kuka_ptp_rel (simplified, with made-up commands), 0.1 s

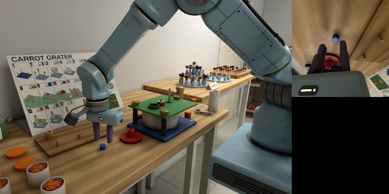R joints -64 50 -33 95 21 54 70, 464 376 43, 0 0 -100, 94 35 0, 33. Torso joints 508. Camera -3 691 328, 64 -72 -28, -75 -67 2

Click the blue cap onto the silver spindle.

PTP_REL {A1 0.19, A2 0.54, A3 0.46, A4 0.31, A5 0.78, A6 -1.04, A7 -0.07}
